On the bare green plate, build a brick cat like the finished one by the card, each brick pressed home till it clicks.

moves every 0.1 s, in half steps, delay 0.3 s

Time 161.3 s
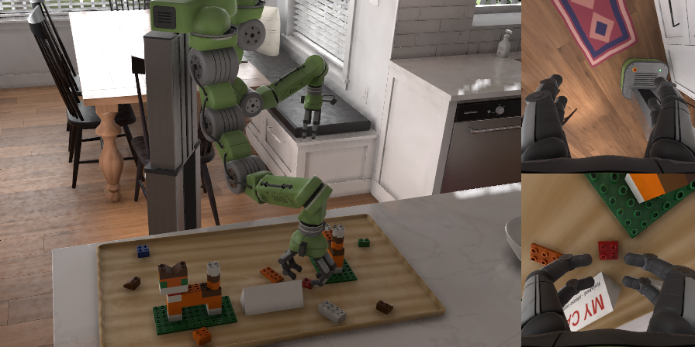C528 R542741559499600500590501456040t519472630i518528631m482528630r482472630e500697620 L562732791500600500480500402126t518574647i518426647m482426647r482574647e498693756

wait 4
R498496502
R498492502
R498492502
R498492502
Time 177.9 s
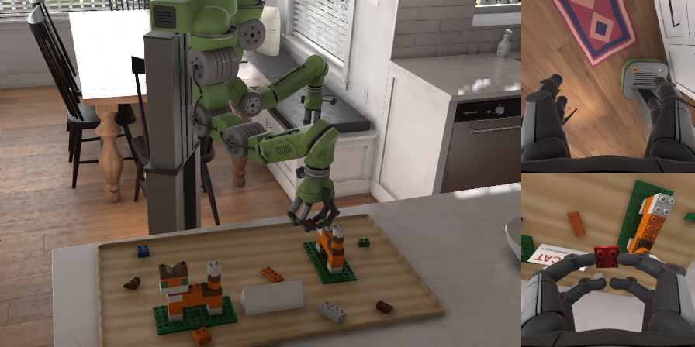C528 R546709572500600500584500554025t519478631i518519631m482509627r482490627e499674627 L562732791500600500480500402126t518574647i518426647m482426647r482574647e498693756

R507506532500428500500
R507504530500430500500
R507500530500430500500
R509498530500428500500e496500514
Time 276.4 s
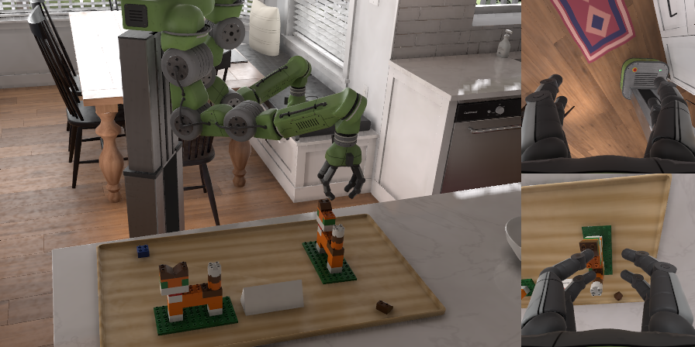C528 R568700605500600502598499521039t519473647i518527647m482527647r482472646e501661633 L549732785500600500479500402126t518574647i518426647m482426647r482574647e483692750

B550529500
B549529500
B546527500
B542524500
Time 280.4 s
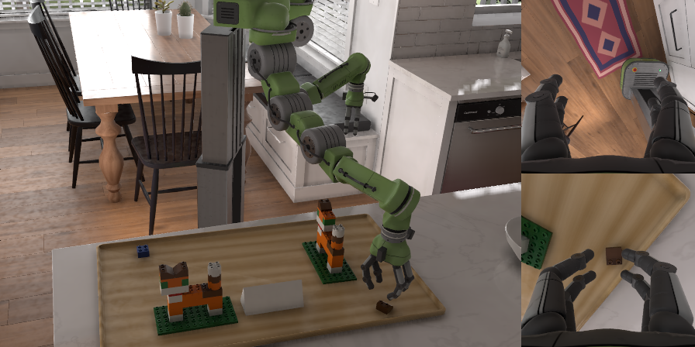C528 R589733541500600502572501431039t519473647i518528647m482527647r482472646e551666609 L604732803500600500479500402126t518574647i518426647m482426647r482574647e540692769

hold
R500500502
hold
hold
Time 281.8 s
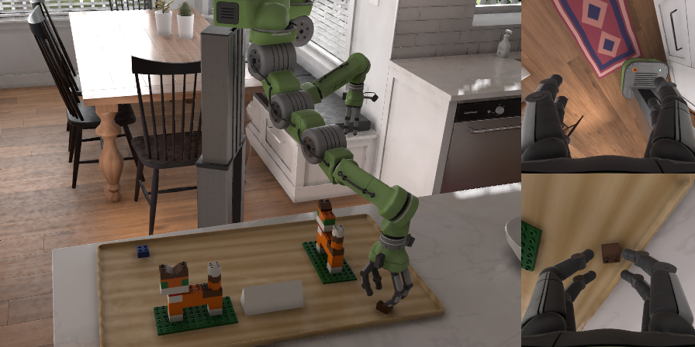C528 R589736540500600500570500429039t519473647i518528647m482527647r482472646e551666607 L604732803500600500479500402126t518574647i518426647m482426647r482574647e540692769

R494494488498490498500
R494498488498490500500
R496502492500492500500
R496504498
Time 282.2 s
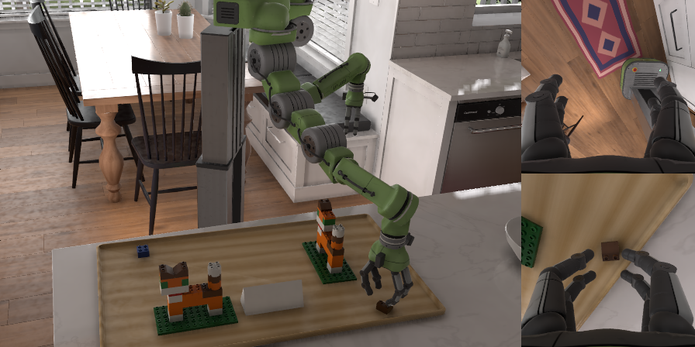C528 R588735539500600500572500431039t519473647i518528647m482527647r482472646e551665606 L604732803500600500479500402126t518574647i518426647m482426647r482574647e540692769

R498504502
hold
hold
hold
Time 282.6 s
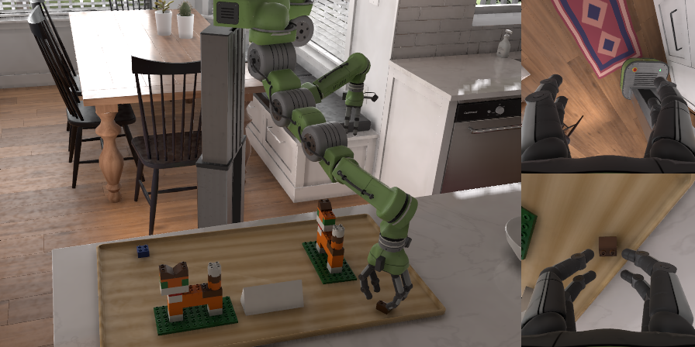C528 R588735536500600500576500435039t519473647i518528647m482527647r482472646e551662604 L604732803500600500479500402126t518574647i518426647m482426647r482574647e540692769

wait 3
R496508502498500500500
R496520500
R498528502
R498526500
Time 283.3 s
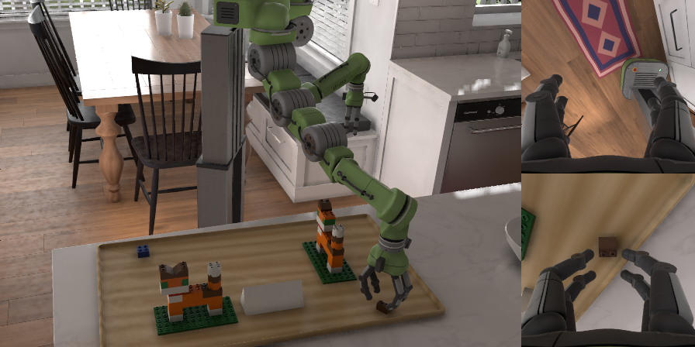C528 R588736536501600500576500435039t519473647i518528647m482527647r482472646e551663604 L604732803500600500479500402126t518574647i518426647m482426647r482574647e540692769

R498522502
R498512502
hold
Rm500502501
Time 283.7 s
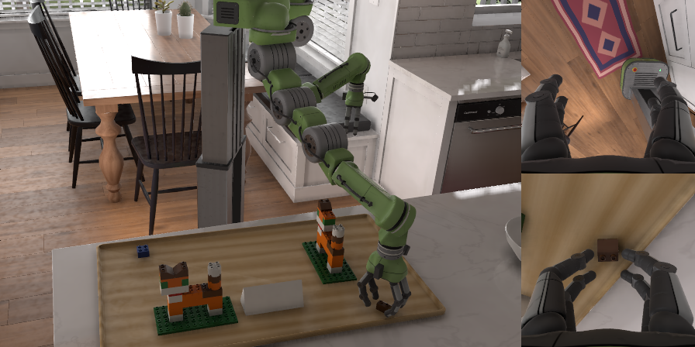C528 R588741536500600499576499435039t519473647i518528647m482527647r482472646e552663603 L604732803500600500479500402126t518574647i518426647m482426647r482574647e540692769

Rm500503501
hold
Rt499503500i500497500m500500501r500502500
Rt499509500i500492500m500494501r500508500
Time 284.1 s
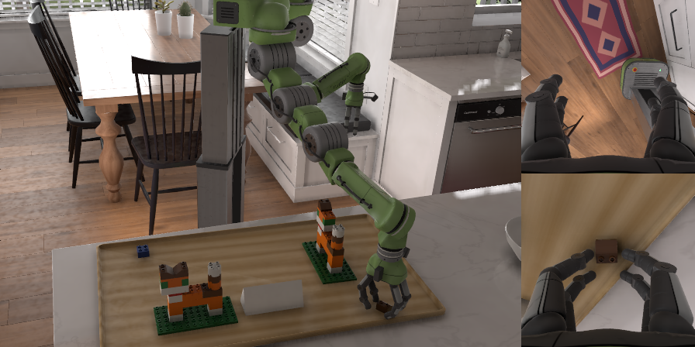C528 R588742536501600498576498435039t519473647i518528647m482526646r482472646e552663603 L604732803500600500479500402126t518574647i518426647m482426647r482574647e540692769

Rt500512500i500488500m500490501r500512500
Rt500506500i500490500m500490501r500511500
Rt500507497i500490496m500492498r500507497
Rt500521490i500470486m500478490r500523488
Rt500533482i500456472m500463476r500536476
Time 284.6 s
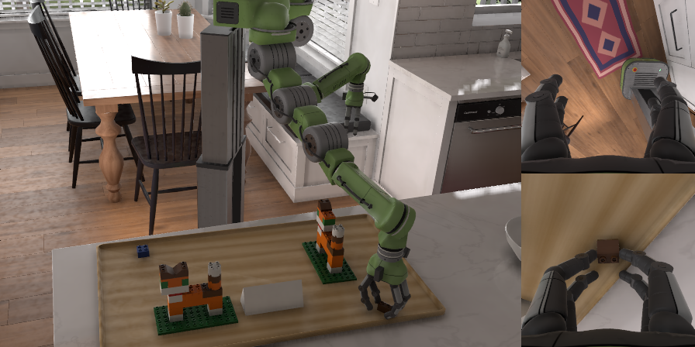C528 R588742535501600498576498435028t518479647i518523647m482524646r482478647e552663603 L604732803500600500479500402126t518574647i518426647m482426647r482574647e540692769

Rt500534480i500451468m500464475r500535476
Rt500536480i500449467m500470480r500528481
R496500506
R496496506i500450468
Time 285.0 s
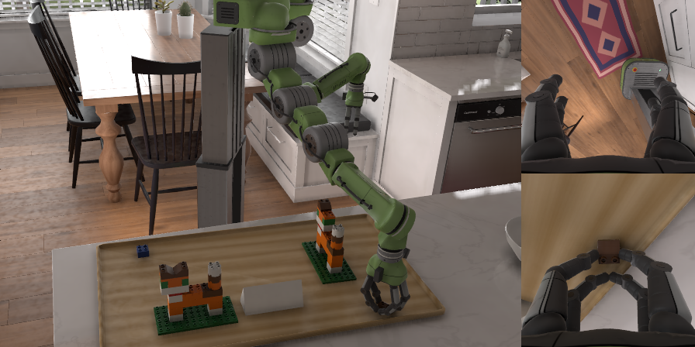C528 R588743535501600499576499435025t518481646i518522646m482507640r482496639e552663603 L604732803500600500479500402126t518574647i518426647m482426647r482574647e540692769

R496490506
R498482504
R498474502
R498470504
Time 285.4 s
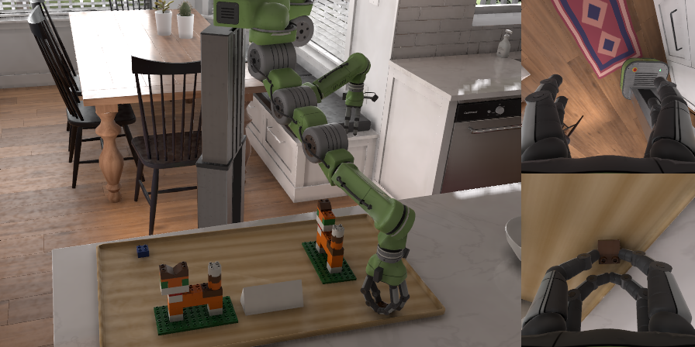C528 R587743536501600499576499435024t518482646i518522646m482506641r482497639e552663603 L604732803500600500479500402126t518574647i518426647m482426647r482574647e540692769

R498472502
R498478502
R498486502
hold
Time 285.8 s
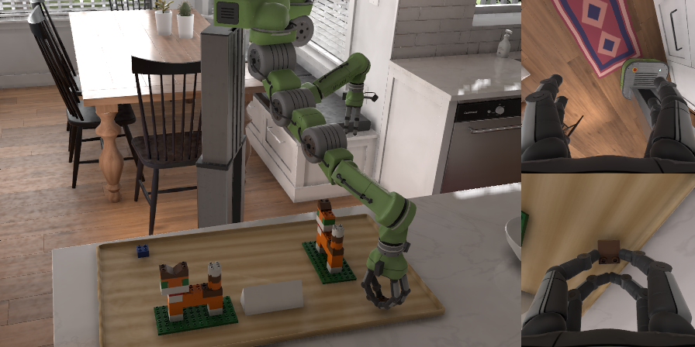C528 R587738536501600499576499435024t518482646i518522646m482506641r482497639e551664604 L604732803500600500479500402126t518574647i518426647m482426647r482574647e540692769

hold
R498498504
hold
B500501500
B500509500
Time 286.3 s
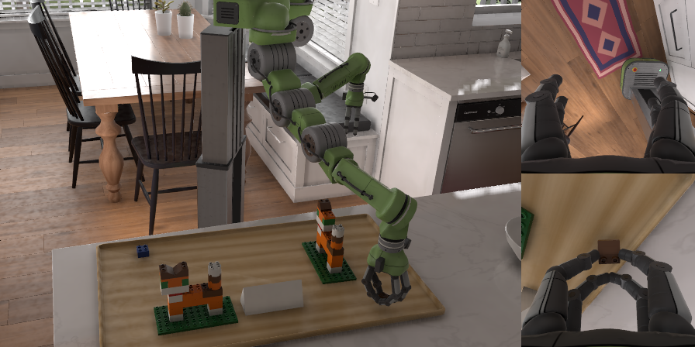C528 R587736536500600499576499435024t518482646i518522646m482506641r482497639e551663604 L604732803500600500479500402126t518574647i518426647m482426647r482574647e540692769

B499524501
B498538501
B498547501
B498550501
B498545501
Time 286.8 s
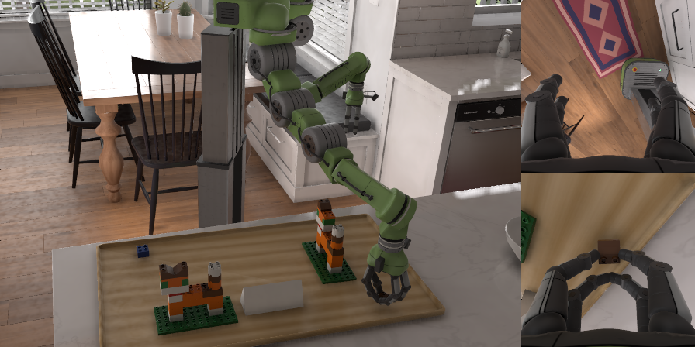C528 R588737539501600500576500435024t518482646i518522646m482506641r482497639e552663609 L605731806500600501480501402126t518574647i518426647m482426647r482574647e541692773

B498534501
B499518500
Ri500449467m500470479r500528481
hold
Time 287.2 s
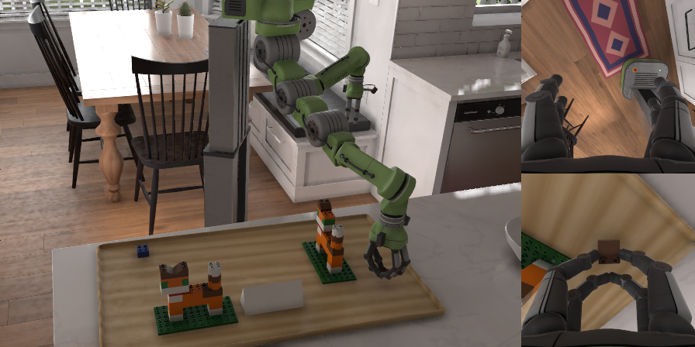C528 R593734564500600498576499435024t518482646i518522646m482506641r482497639e556664630 L609733831500600499480499402126t518574647i518426647m482426647r482574647e544692794

hold
hold
hold
hold
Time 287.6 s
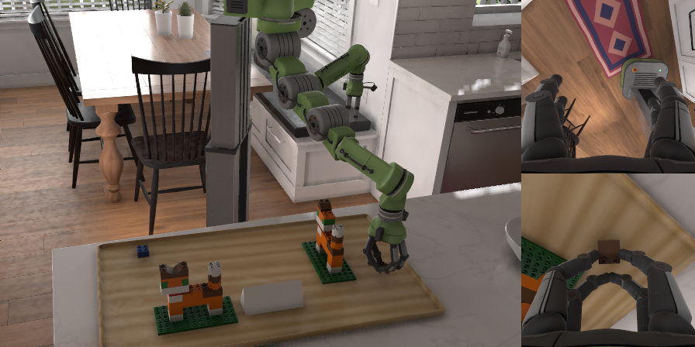C528 R593736566500600499576499435024t518482646i518522646m482506641r482497640e556663634 L609732833500600500480500402126t518574647i518426647m482426647r482574647e544692799

hold
hold
hold
hold
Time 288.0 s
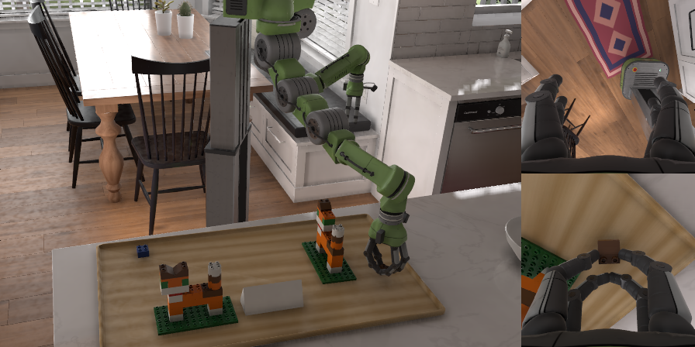C528 R593735567500600499576499435024t518482646i518522646m482506641r482497640e556664635 L609732834500600500480500402126t518574647i518426647m482426647r482574647e544692799

R498478502
R496452506500498500500
R484430514500490500500
R471422521500480500500
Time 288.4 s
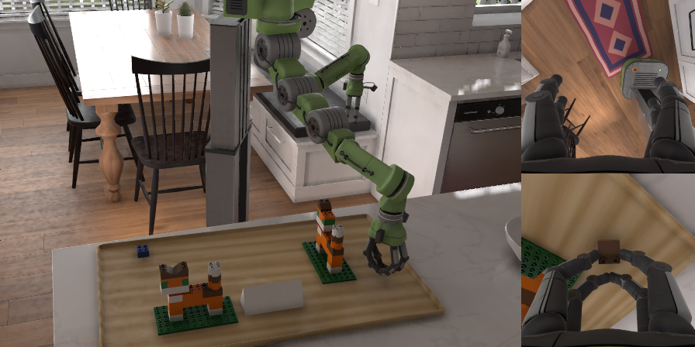C528 R593736566500600499576499435024t518482646i518522646m482506641r482497640e556663634 L609732833500600500480500402126t518574647i518426647m482426647r482574647e544692799

R451418530500466500500
R433414536500452500500
R415418545502440502500
R408426553502434502500
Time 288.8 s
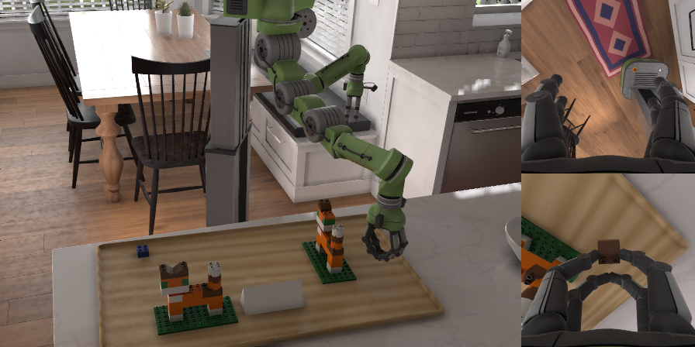C528 R590723568501600499581499441024t518482646i518522646m482506641r482497640e554664637 L609732834500600500480500402126t518574647i518426647m482426647r482574647e544692799

R408440555502432502500
R416456551502436502500
R429472542504448504500
R447488532504460504500
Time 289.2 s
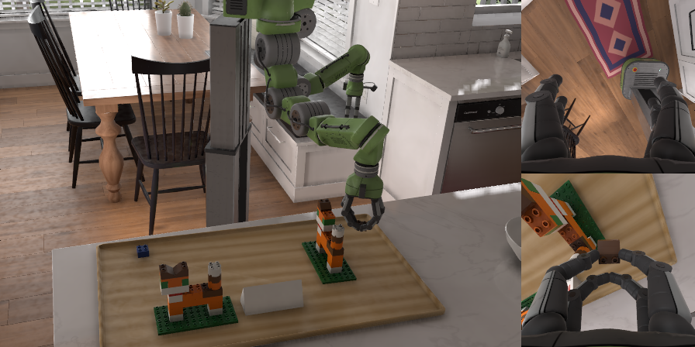C528 R574706577502600498598498478024t518482646i518522646m482506641r482497640e544662647 L609732833500600500480500402126t518574647i518426647m482426647r482574647e544692799

R467500519502474502500
R480506511502488500500
R490510504
R496512502502498502500
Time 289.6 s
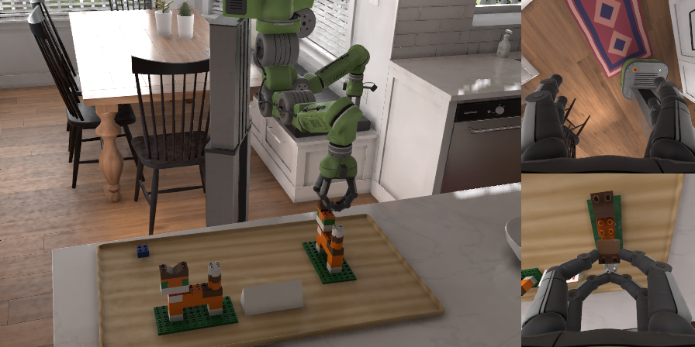C528 R559700586501600499599499517024t518482646i518522646m482506641r482497640e536659656 L609732834500600500480500402126t518574647i518426647m482426647r482574647e544692799

R498508502
R498504502
hold
hold
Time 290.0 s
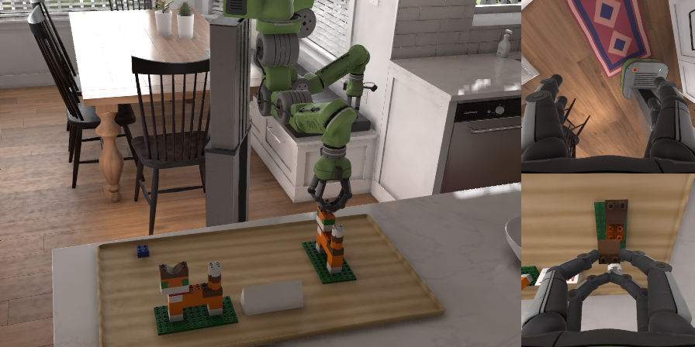C528 R557702587501600500597499523024t518482646i518522646m482506641r482497640e534660657 L609732834500600500480500402126t518574647i518426647m482426647r482574647e544692799

hold
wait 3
R500500506
R502502510
R507502516498502498500
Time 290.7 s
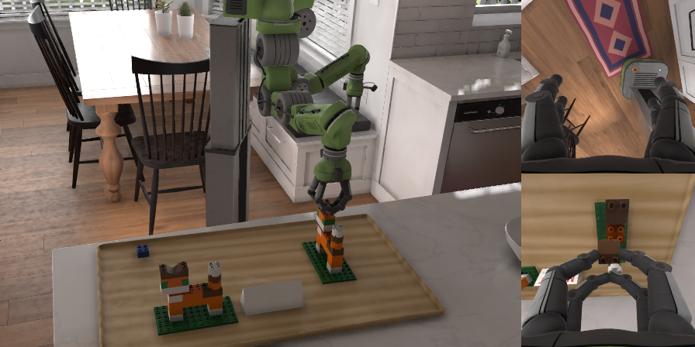C528 R557703587501600501597499523024t518482646i518522646m482506641r482497640e534660657 L609732834500600500480500402126t518574647i518426647m482426647r482574647e544692799

R509502522
R505506520
R502506512
R500506506
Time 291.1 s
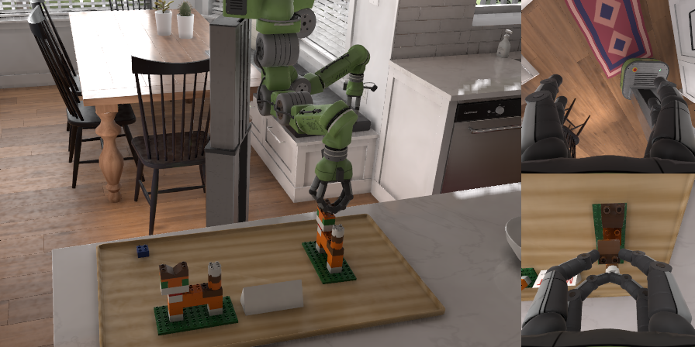C528 R558703589501600500597499522024t518482646i518522646m482506641r482497640e534661659 L609732834500600500480500402126t518574647i518426647m482426647r482574647e544692799

R500506502
R498506502
R498504502
hold
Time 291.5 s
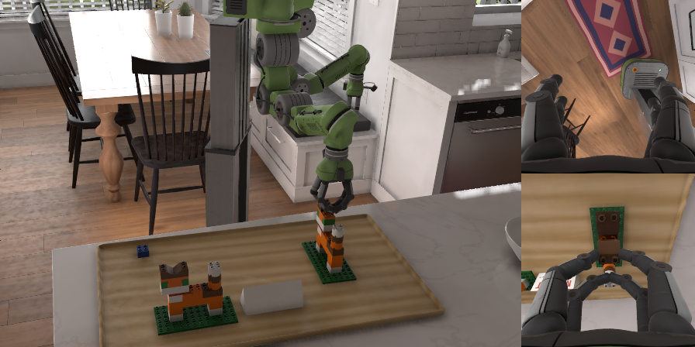C528 R559705591501600500597499522024t518482646i518522646m482506641r482497640e534663661 L609732834500600500480500402126t518574647i518426647m482426647r482574647e544692799

hold
hold
hold
hold
hold
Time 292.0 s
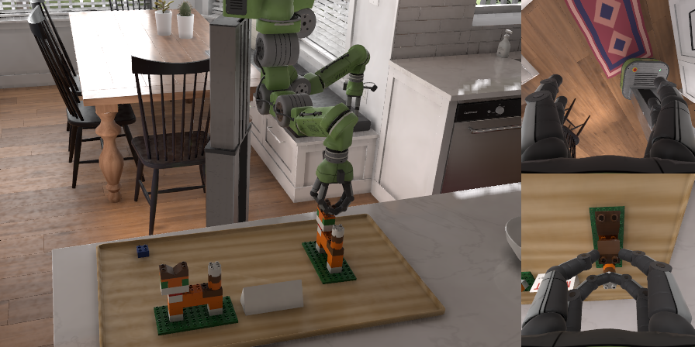C528 R559706591501600500597499522024t518482646i518522646m482506641r482497640e534663661 L609732834500600500480500402126t518574647i518426647m482426647r482574647e544692799

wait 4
R498500502
hold
hold
hold
R496502506
R494504510498502502500
R496506508
R498504504
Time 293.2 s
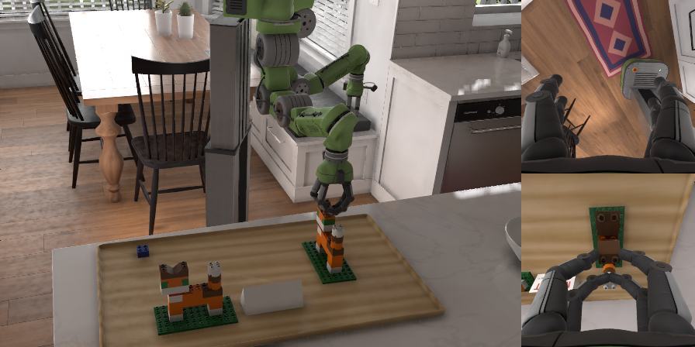C528 R559706591501600500597499522024t518482646i518522646m482506641r482497640e534664661 L609732834500600500480500402126t518574647i518426647m482426647r482574647e544692799

R498506502
R498506502
R498512502
R498520502
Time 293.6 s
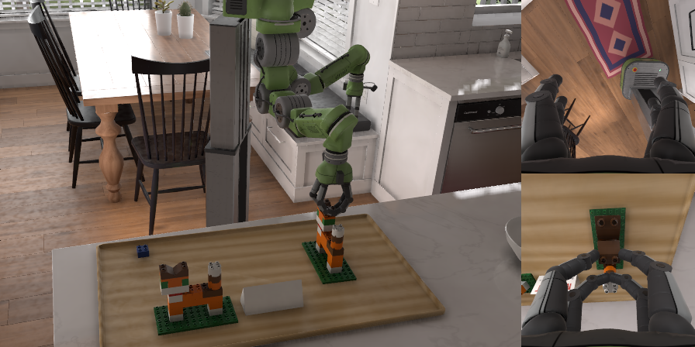C528 R559708592500600499598500521024t518482646i518522646m482506641r482497640e534665663 L609732834500600500480500402126t518574647i518426647m482426647r482574647e544692799

R496524502
R496526502
R498520502t500534481i500449466
R498514502t500536479i500450468
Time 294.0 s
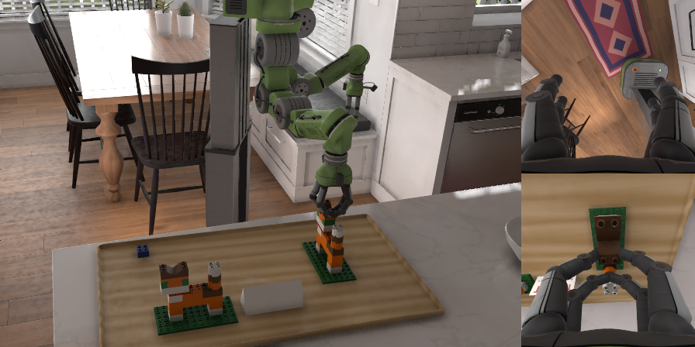C528 R559709592501600499598500521024t518482646i518522646m482506641r482497640e534666663 L609732834500600500480500402126t518574647i518426647m482426647r482574647e544692799

R498510502
R496506502
R498504504
hold
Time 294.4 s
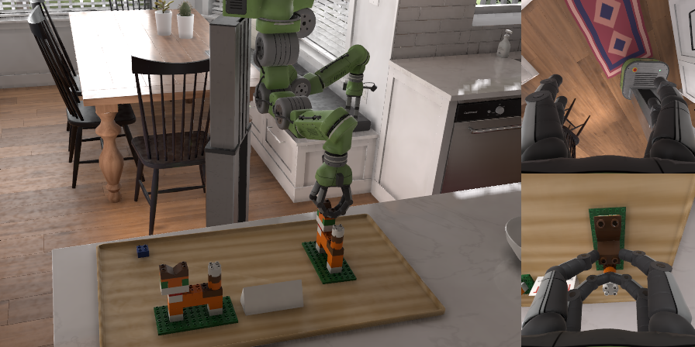C528 R559709592501600499598500521024t518482646i518522646m482506641r482497640e534666662 L609732834500600500480500402126t518574647i518426647m482426647r482574647e544692799

hold
R498500502t501528486i500459479m500476485r500522486
R498498502t500510496i500484495m500491496r500508496
R498496502t500499500i500500501m500500501r500500501
Rt500499500i500501500m500501500r500499500
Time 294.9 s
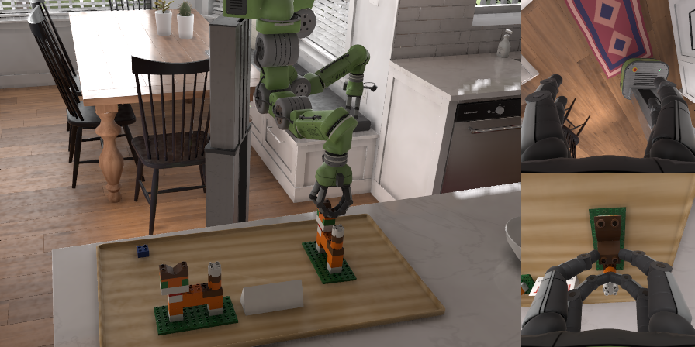C528 R559709592501600499598500521025t518482646i518522646m482506641r482497640e534666663 L609732834500600500480500402126t518574647i518426647m482426647r482574647e544692799

R496496502t500499500i500501500m500501500r500499500
R496492502t500499499i500501499m500501499r500499499
R498482502t500495500i500505500m500507501r500492502
R496472500t500493500i500507500m500514503r500484504
R490468500500504500500t500495501i500505500m500515504r500483505
R478470501500508500500i500501500m500512503r500486504e494488496
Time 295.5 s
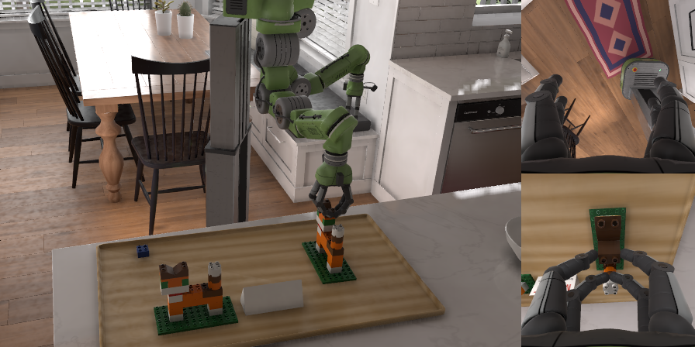C528 R559709592500600499598500521031t518479646i518525647m482509642r482494641e534666663 L609732834500600500480500402126t518574647i518426647m482426647r482574647e544692799

R458474501500518500500i500498500m500507502r500491502e486498498
R436480502500528500500m500504501r500495501e478502503
R414494507502540500500i500498500e468508511
R400510513502548500500
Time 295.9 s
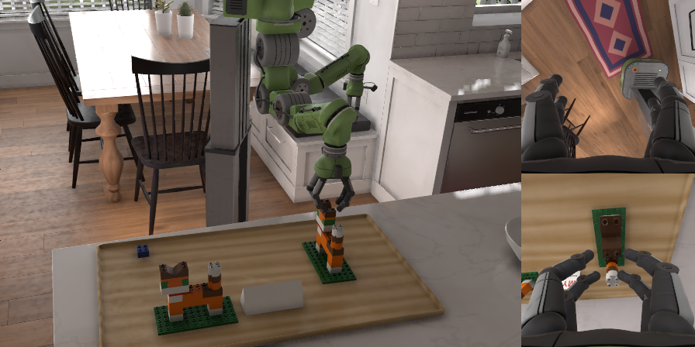C528 R557703591500600499598500519042t518472647i518530647m482523645r482478645e534663662 L609732834500600500480500402126t518574647i518426647m482426647r482574647e544692799

R397528521500554500500m500501500r500499500
R397542527500556500500
R403556537502554500500
R411564545502554502500
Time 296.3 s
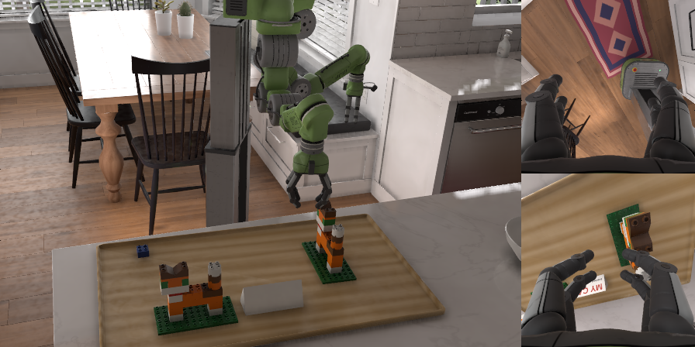C528 R540701592501600499600499491040t518472647i518528647m482527646r482473646e527665664 L609732834500600500480500402126t518574647i518426647m482426647r482574647e544692799

R418570555500554502500
R422570562500554502500
R426570570500554500500
R432566578502554500500e498540572
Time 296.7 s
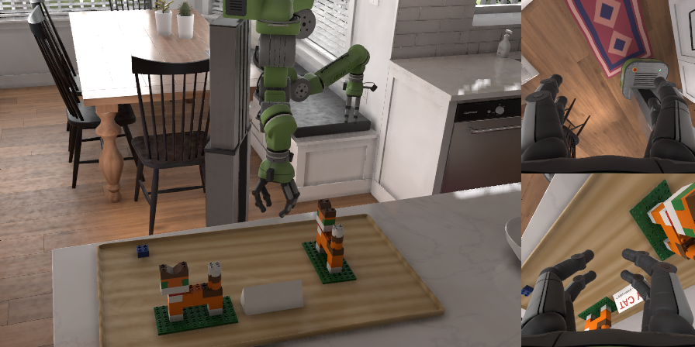C528 R519713600501600499588499452040t518472647i518528647m482527646r482473646e521675673 L609732834500600500480500402126t518574647i518426647m482426647r482574647e544692799

R439558586502554502500
R447548588502552502500
R459536581500544500500
R470524567500534502500
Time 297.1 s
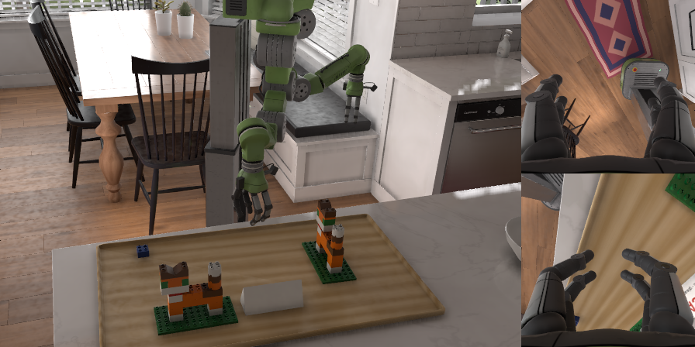C528 R504728614501600499562499421040t518472647i518528647m482527646r482473646e518687687 L609732834500600500480500402126t518574647i518426647m482426647r482574647e544692799

R481518545502522502500
R489518524502512500500
R494514510502506500500
R498510502
